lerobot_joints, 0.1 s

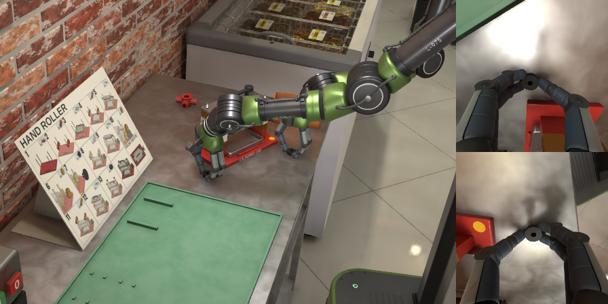R joints -35 0 89 -37 -70 -113, 456 -36 858, 0 0 -100, -90 43 0, 19, tips 0 -18 145, 12 18 146, -12 18 147. L joints -4 31 44 32 -46 127, 686 135 857, 1 0 -100, 76 -65 1, 18, tips 0 17 144, 12 -17 146, -12 -19 146. Torso joints 762. Base. Camera 533 1581 1859, 6 -84 -54, -99 -11 7
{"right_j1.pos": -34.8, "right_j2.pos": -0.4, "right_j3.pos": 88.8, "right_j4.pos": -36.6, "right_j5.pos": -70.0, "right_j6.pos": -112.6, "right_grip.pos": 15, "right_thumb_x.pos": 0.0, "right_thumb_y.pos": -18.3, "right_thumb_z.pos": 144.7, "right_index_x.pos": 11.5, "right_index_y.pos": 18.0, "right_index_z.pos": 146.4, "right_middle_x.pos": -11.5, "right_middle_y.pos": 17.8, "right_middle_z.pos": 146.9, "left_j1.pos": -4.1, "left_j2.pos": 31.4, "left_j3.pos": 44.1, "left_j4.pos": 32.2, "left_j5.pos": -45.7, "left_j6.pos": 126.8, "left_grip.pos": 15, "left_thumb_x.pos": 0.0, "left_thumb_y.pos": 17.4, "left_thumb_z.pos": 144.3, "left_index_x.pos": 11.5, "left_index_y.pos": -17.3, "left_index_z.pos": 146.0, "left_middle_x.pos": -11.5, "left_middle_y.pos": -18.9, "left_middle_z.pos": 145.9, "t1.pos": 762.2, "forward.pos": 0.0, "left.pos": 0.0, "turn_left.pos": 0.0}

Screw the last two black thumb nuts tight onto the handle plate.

{"right_j1.pos": -34.6, "right_j2.pos": -0.7, "right_j3.pos": 92.0, "right_j4.pos": -36.1, "right_j5.pos": -72.5, "right_j6.pos": -114.1, "right_grip.pos": 3, "right_thumb_x.pos": 0.0, "right_thumb_y.pos": -9.5, "right_thumb_z.pos": 141.8, "right_index_x.pos": 11.5, "right_index_y.pos": 11.5, "right_index_z.pos": 143.9, "right_middle_x.pos": -11.5, "right_middle_y.pos": 8.7, "right_middle_z.pos": 143.8, "left_j1.pos": -4.1, "left_j2.pos": 30.3, "left_j3.pos": 48.7, "left_j4.pos": 30.8, "left_j5.pos": -49.0, "left_j6.pos": 128.7, "left_grip.pos": 3, "left_thumb_x.pos": 0.0, "left_thumb_y.pos": 7.2, "left_thumb_z.pos": 140.9, "left_index_x.pos": 11.5, "left_index_y.pos": -9.3, "left_index_z.pos": 143.4, "left_middle_x.pos": -11.5, "left_middle_y.pos": -9.6, "left_middle_z.pos": 143.0, "t1.pos": 762.2, "forward.pos": 0.2, "left.pos": 0.0, "turn_left.pos": 0.0}
